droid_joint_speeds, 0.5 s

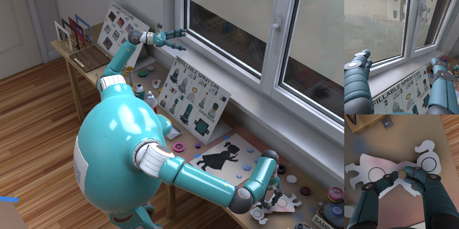R joints 65 60 -60 88 64 -92 -132, 503 -358 43, -1 -28 -96, -99 12 -2, 9, tips 0 -14 145, 12 13 146, -12 11 146. L joints 9 53 51 127 -91 60 -96, 433 403 444, 91 -41 -7, -41 -91 4, 126, tips 0 75 145, 12 -74 147, -12 -74 147. Torso joints 465. Base. Camera -293 -1191 1562, 28 68 -68, 92 -39 -1

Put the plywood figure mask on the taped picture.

[0.13, -0.09, 0.05, -0.07, 0.17, -0.25, 0.57, 1.00, 0.000, 0.000, 0.000, 0.000, 0.000, 0.000, 0.000, 0.000, 0.000, 0.00, 0.00, -0.01, 0.00, 0.00, 0.00, 0.00, 0.00, 0.000, 0.000, 0.000, 0.000, 0.000, 0.000, 0.000, 0.000, 0.000, 0.001, 0.000, 0.000, 0.000]
